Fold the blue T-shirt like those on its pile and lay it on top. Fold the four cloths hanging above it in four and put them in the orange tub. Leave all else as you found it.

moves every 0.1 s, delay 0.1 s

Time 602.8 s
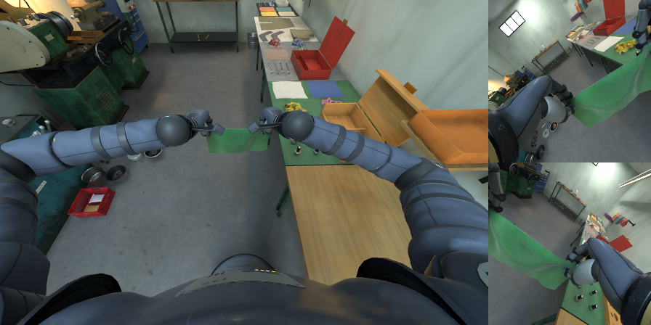C554 R517604362487595528485471594001t517542622i521557625m504558624r488554621l472556609e601582300 L466604359509595529495529405000t516457622i521443625m504444624r487449621l472445609e384561294 E497554

B525500500
B518500500
B512500500
hold
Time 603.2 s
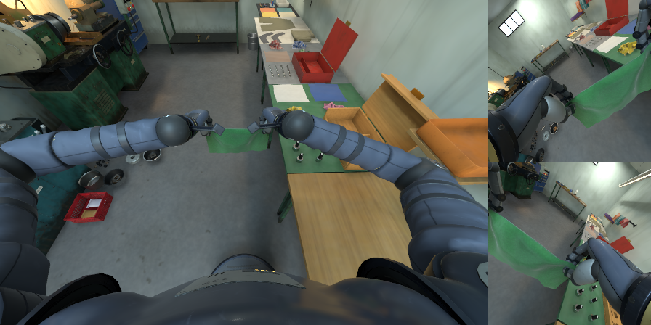C554 R517604362487595528485471594001t517542622i521557625m504558624r488554621l472555609e601582298 L466604359509595529495529405000t516457622i521443625m504444624r487449621l472445609e384561292 E497554

B501500496
B500500490
B502500483
B503500477
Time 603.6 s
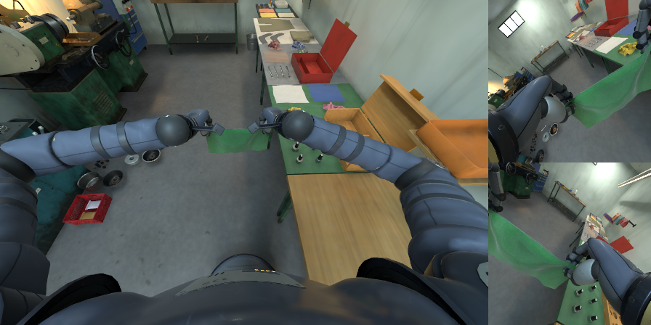C554 R517603362487595528485470594001t517542622i521557625m504558624r488554621l472555609e602582299 L466603360509595529495530405000t516457622i521443625m504444624r487449621l472445609e384561293 E497554

R502501502 L502501502 B504500470
B505500463
B506500457
B506500452
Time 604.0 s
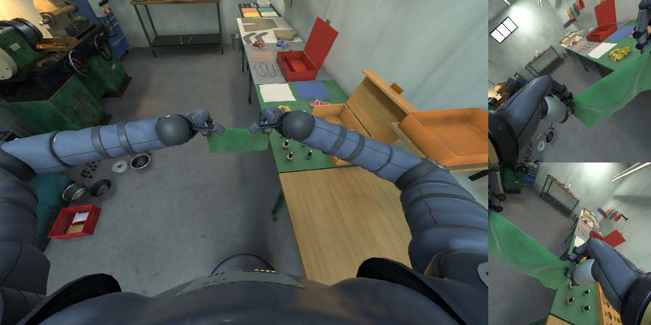C554 R517604362488595528485471594001t517542622i521557625m504558624r488554621l472555609e602582298 L466604359509595529495530405000t516457622i521443625m504444624r487449621l472445609e385561293 E497554

R501500499 B507500447
L501500500 B508500442
B509500436
B509499431
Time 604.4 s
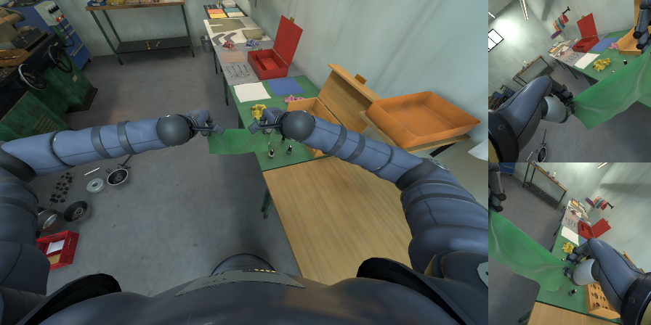C554 R517604362487595528485470594001t517542622i521557625m504558624r488554621l472556609e602582298 L466603360509595529495530405000t516457622i521443625m504444624r487449621l472445609e385561293 E497554

R501500500 B509499428
B510499425
L501499499 B510499422
B511499419
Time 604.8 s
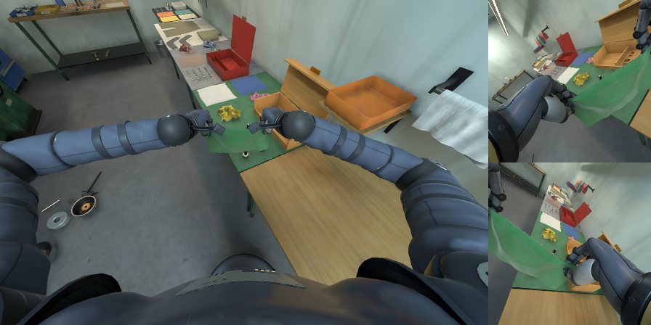C554 R517604362487595528485470594001t516542622i521557625m504558624r488554621l472555609e602582298 L466604360509595529495530405000t516457622i521443625m504444624r487449621l472445609e385561293 E497554

B511499418
B511499417
B511499416
R501499499 B511499415
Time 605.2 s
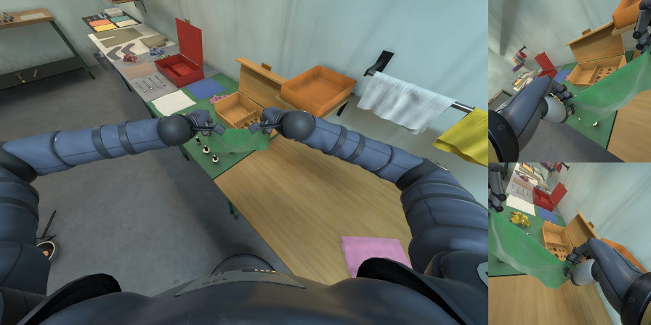C554 R517604362487595528485471594001t516542622i521557625m504558624r488554621l472556609e602582298 L467604360509595529495530405000t516457622i521443625m504444624r487449621l472445609e385561293 E497554

B511499415
B511499416
B511499418
B511499421
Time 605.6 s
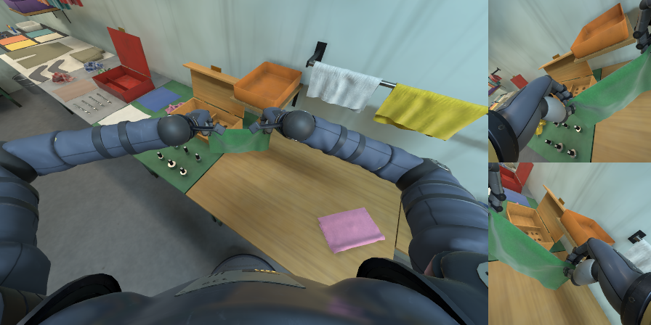C554 R517604362487595528485471594001t516542622i521557625m504558624r488554621l472556609e602582298 L467604360509595529495530405000t516457622i521443625m504444624r487449621l472445609e385561293 E497554

B510499423
B510499426
B509499429
B509499434
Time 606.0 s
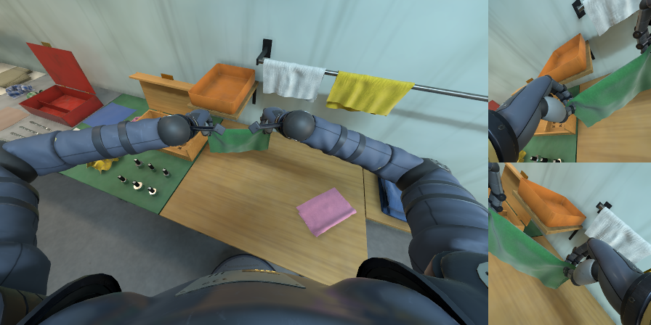C554 R517604362487595528485471594001t516542622i521557625m504558624r488554621l472556609e602582298 L467604360509595529495530405000t516457622i521443625m504444624r487449621l472445609e385561293 E497554

B508499438
R499500499 B508499443
B507499448
L499500499m500502500 B506499454
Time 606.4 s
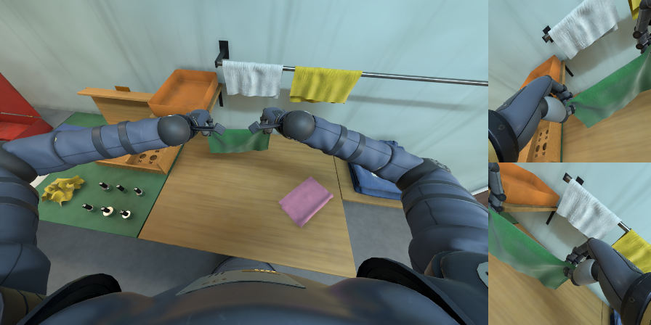C554 R517604362487595528485470594001t516542622i521557625m504558624r488554621l472556609e602582298 L467604360509595529495530405000t516457622i521443625m504444624r487449621l472445609e385561293 E497554

B505499460
R499499499 B504499467
Li500506498l500501500 B503499473
B502499479
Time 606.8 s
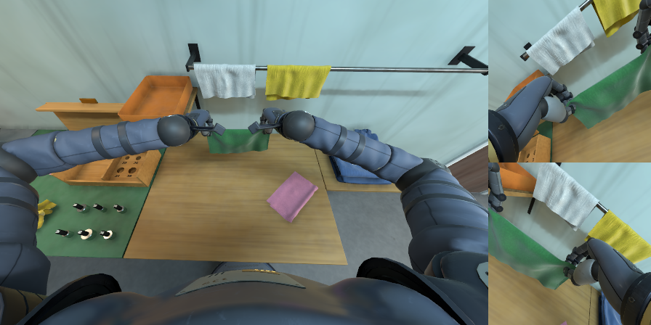C554 R517604362487595528485470594001t516542622i521557625m504558624r488554621l472556609e602582297 L466604359509595529495530405000t516458622i521443625m504445625r487449621l472445609e385561294 E497554

R499500500 B502500486
R499500500 L498499500r500501500 B501500493
L498500500
hold
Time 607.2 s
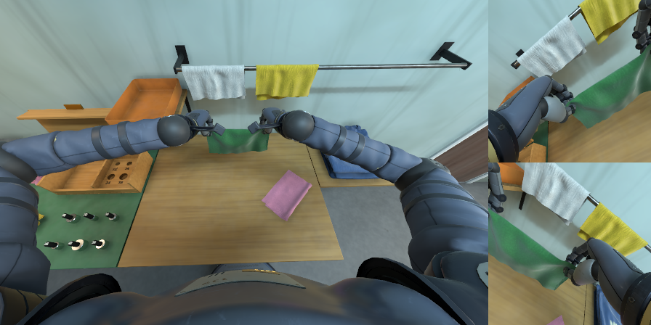C554 R517604362487595528485470594001t516542622i521557625m504558624r488554621l472555609e601582298 L466604360509595529495530405000t516458622i522443625m504445625r487449621l472446609e384561293 E497554

Lr500499500
hold
hold
Lr500501500
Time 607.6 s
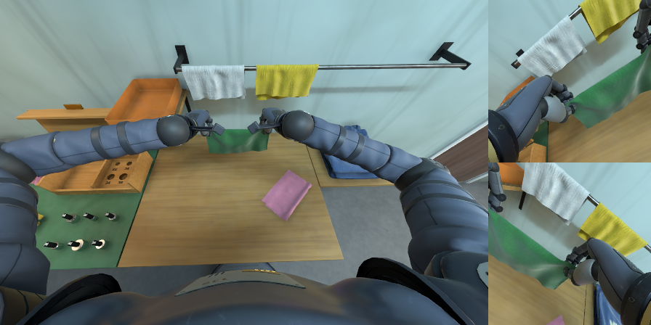C554 R517604362487595528485470594001t516542622i521557625m504558624r488554621l472555609e602582298 L466604360509595529495530405000t516458622i522443625m504445625r487449621l472446609e384561293 E497554

hold
hold
Lr500499500
hold
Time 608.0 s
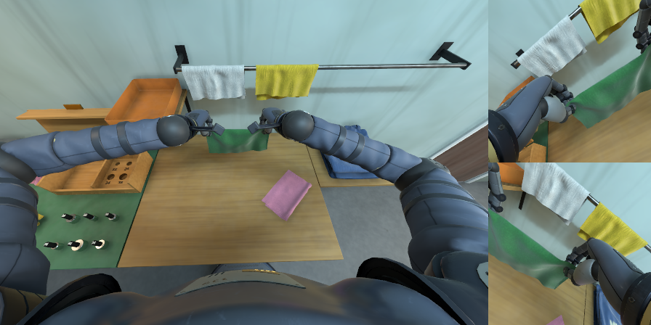C554 R517604362487595528485470594001t516542622i521557625m504558624r488554621l472555609e601582298 L466604360509595529495530405000t516458622i522443625m504445625r487450621l472446609e384561293 E497554

R497503501500498500500 L498503499500498500500
R493508504500496500500 L494508497500496500500r500501500
R487514506500493500500 L489514494500493500500
R483519509501491500500 L485519492500491500500
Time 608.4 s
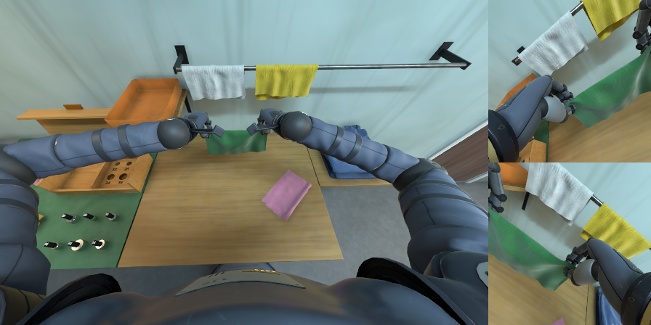C554 R515606363486595527482471594001t516542622i521557625m504558624r488554621l472556609e601582298 L464606359508595529499530404000t516458622i522443625m504445625r487449621l472446609e384562292 E497554

R480522510501490500500 L483522491501490500500r500499500
R481523510501490500500 L484523491501490500500
R481523509501490501500 L485524492500490500500
R482523509501490501500 L486524493500490500500r500501500e500511496
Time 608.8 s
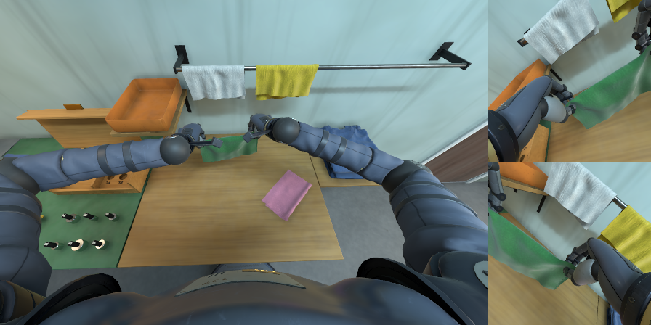C554 R506616367483595526468470590001t516542622i521557625m504558624r488554621l472555609e597586299 L457615355504595531513531406000t516458622i522443625m504445625r487449621l472446609e383568289 E497554

R482523509500491501500 L486524494501490500500e501510497
R482523510501491500500 L487523495501491501500
R481523510501491500500 L487523495501491501500r500499500
R481523510501491501500e485501507 L487523496500491500500t500493498
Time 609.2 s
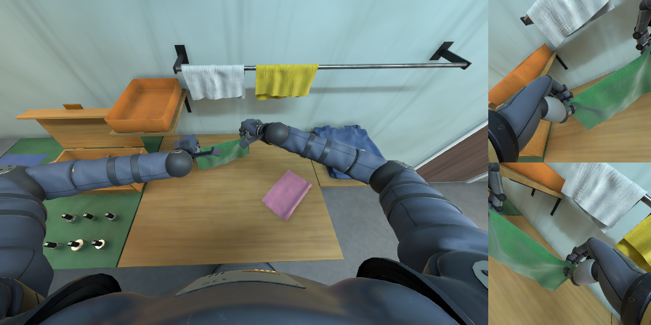C554 R498626372479595524455469584001t516542622i521557625m504558624r488554621l472555609e591588301 L451625353499595532526532409000t516458622i522443625m504445625r487450621l472446609e383573287 E497554

R481522510501491501500 L488523497500491500500
R481522510501491501500 L489523497501491501500m500502499r500501500
R482524509501492501500 L489524497501491501500i499507498
R484525509501493501500 L490525497501492501500
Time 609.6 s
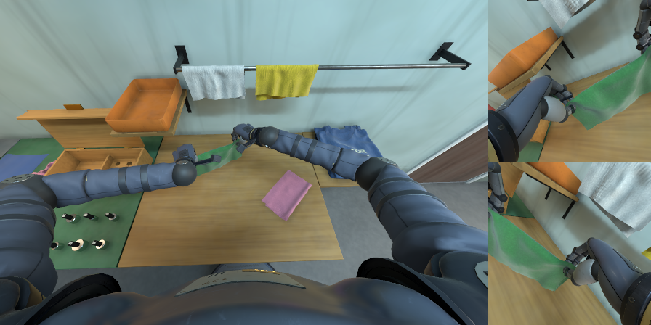C554 R489636376474594522445467577001t516542622i521557625m504558624r488554621l472556609e584589305 L446636351494594533538532414000t516457623i522443625m504444625r487449621l472446609e384579286 E497554

R489526505502495501500 L494527495502495501500l500501500e506512499
R496527500502497501500 L499528493502498501500m500503499
R504528492502499502500 L505527489502499501500
R510526486502500502500 L510526485503499501500t501492497
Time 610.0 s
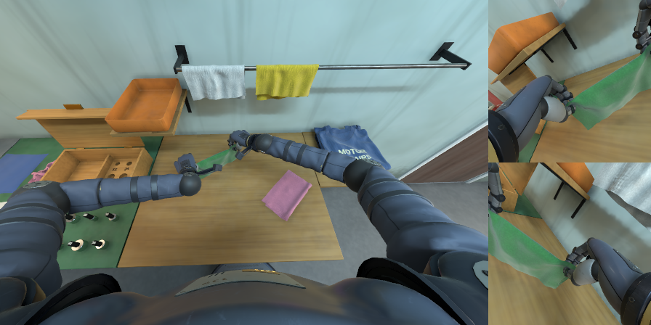C554 R486648377472593522440465572001t516542622i521557625m504558624r488554621l472556609e578592305 L444648349491593535543535417000t516458623i521444625m504445625r487450621l472447609e387585285 E497554

R513524481503500502500 L512524482503500501500r500501500
R513522480503500503500 L513522481503500502500
R514522480503501503500 L513521480503500502500e514517499
R514520479503500503500 L514520479504500502500e515517499
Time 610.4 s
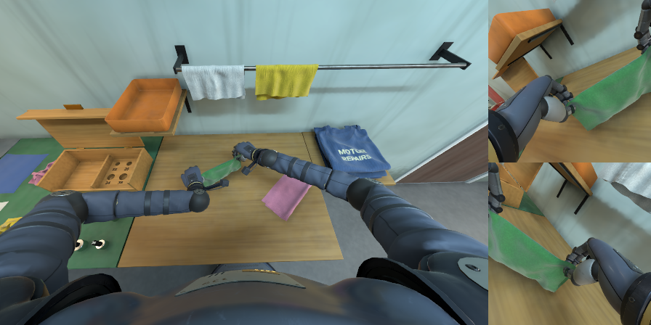C554 R491659369468591526442459571001t516542622i521557625m504558624r488554621l472556609e583604293 L449659340488591539543540419000t516458623i521444625m504445625r487451621l472447609e393595283 E497554

R515519478503500502500 L515519478504500502500r500499500e516518497
R515518478503500502500t500507498 L516518477504500502500e517519495
R515518477503500503500 L515517477503500502500e517519494
R515517477503500503500 L515517477503500502500e517518494
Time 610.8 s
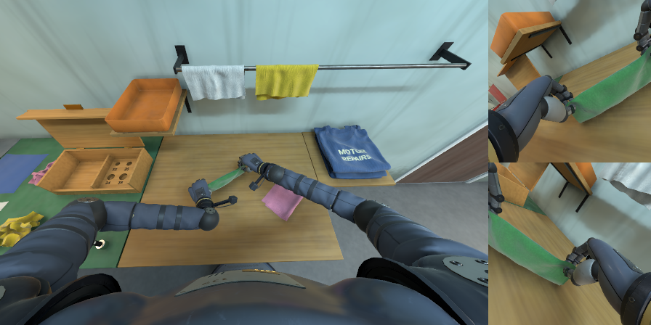C554 R497666360465589530443455569001t516542622i521557625m504559624r488554621l472556609e587611283 L455666332486589544542546421000t516457623i521444625m504445625r487450621l472447609e399601282 E497554

R515517477503500502500 L515517477503500501500r500501500e517518493
R515517477502500502500 L515518477502500501500e518518492
R515518477502500502500 L515517478502500501500e518517492
R515517478 L515516477502500501500e519516491
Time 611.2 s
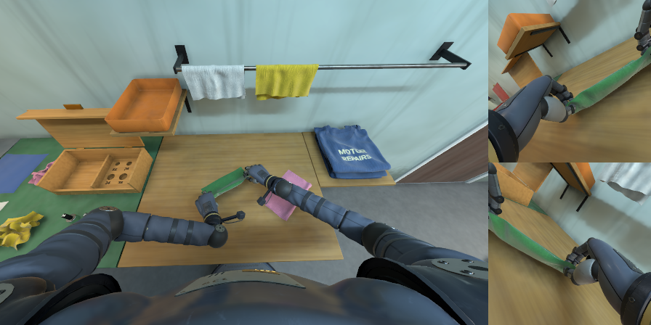C554 R504674349462586533445450567001t516542623i521557625m504559624r488554621l472555609e591618266 L462674321484586548541550424000t516457623i521443625m504445625r487451621l472447609e408610278 E497554

R514515479501500501500 L514515478501500501500r500499500
R512513481501500501500 L513513481501500501500
R510511485501500501500 L510510486
R507508490 L507507490
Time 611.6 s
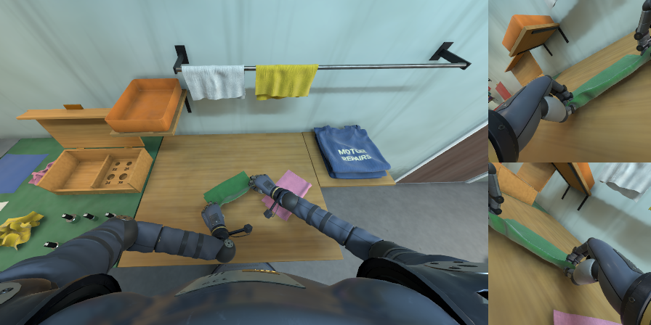C554 R509680342461585535446448566001t516542623i521557625m504559624r488554621l472555609e592619259 L467680314483585549540552425000t516457623i521443625m504445625r487450621l472447609e413615275 E497554

R504504495 L504505494500500500500r500501500
Li499507498
R500500500
hold
hold
